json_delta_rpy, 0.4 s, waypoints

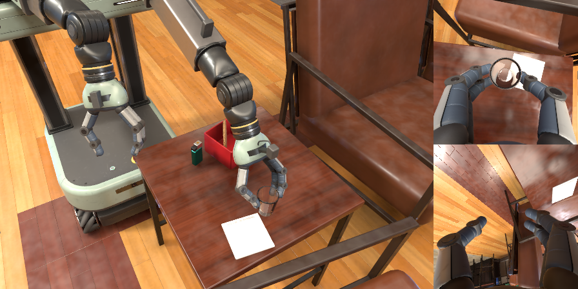R 580 -54 689, 38 -9 -92, 52 84 13, 66, tips 0 -42 145, 12 41 146, -12 41 147. L 783 202 589, 54 4 -84, 7 -100 0, 39, tips 0 28 145, 12 -29 147, -12 -26 147. Camera 1130 -115 1188, -63 35 -69, 49 87 0

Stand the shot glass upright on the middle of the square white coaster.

{"right": {"position": {"x": -0.1, "y": 0.1, "z": 0.1}, "thumb": {"thumb_x": 0.0, "thumb_y": -0.2, "thumb_z": 0.0}, "index": {"index_x": 0.0, "index_y": 0.4, "index_z": 0.0}, "middle": {"middle_x": 0.0, "middle_y": 0.0, "middle_z": -0.1}}, "left": {"position": {"x": 15.8, "y": -58.0, "z": -14.5}, "rotation": {"roll": -0.2, "pitch": -0.5, "yaw": -5.5}, "grip": 0.19, "thumb": {"thumb_x": 0.0, "thumb_y": -10.8, "thumb_z": -2.9}, "index": {"index_x": 0.0, "index_y": 8.7, "index_z": -2.1}, "middle": {"middle_x": 0.0, "middle_y": 7.6, "middle_z": -1.9}}}
